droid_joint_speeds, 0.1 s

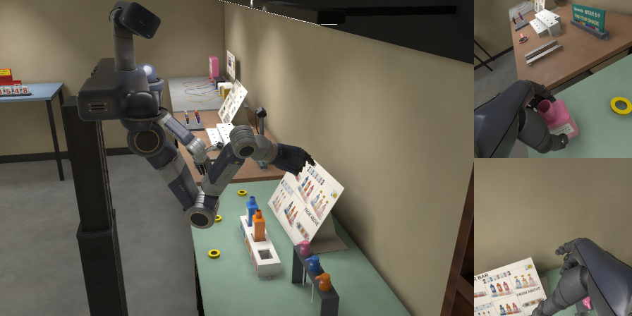R joints -3 33 29 118 27 -102 33, 511 -201 1293, 33 72 -61, 91 -42 0, 72, tips 15 -12 123, 15 105 124, 6 43 76, -10 40 69, -21 38 63. L joints 92 71 -137 101 11 -66 146, 337 473 956, 26 -1 -97, -5 -100 0, 56, tips 15 -11 124, 21 -83 126, 4 -83 125, -13 -83 122, -27 -85 109. Torso joints 792. Base. Camera 126 -1352 1797, 17 91 -38, 98 -18 -1

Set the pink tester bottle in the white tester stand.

[0.00, 0.00, 0.00, 0.00, 0.00, 0.00, 0.00, 0.25, 0.000, 0.000, 0.000, 0.000, 0.000, 0.000, 0.000, 0.000, 0.000, 0.000, 0.000, 0.000, 0.000, 0.000, 0.000, 0.00, 0.00, 0.00, 0.00, 0.00, 0.00, 0.00, 0.46, -0.001, -0.053, 0.000, 0.000, 0.052, 0.000, 0.000, 0.044, 0.000, 0.000, 0.048, 0.000, 0.000, 0.056, 0.000, 0.000, 0.000, 0.000, 0.00]
